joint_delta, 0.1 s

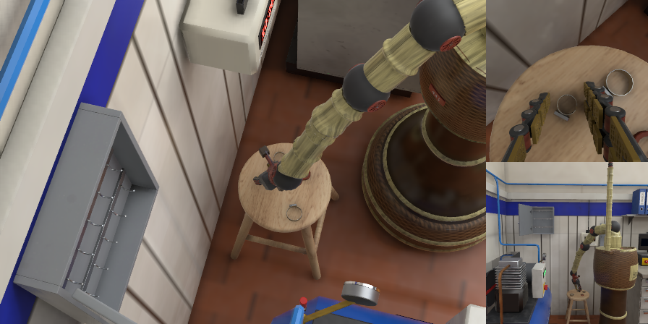R joints 8 100 29 27 -57 30 -50, 603 -194 477, 3 -43 -90, -100 -8 0, 45. Torso joints 380. Camera 948 515 2594, -13 -34 -93, -86 50 -6

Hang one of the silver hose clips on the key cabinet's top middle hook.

R500500500500500500500475
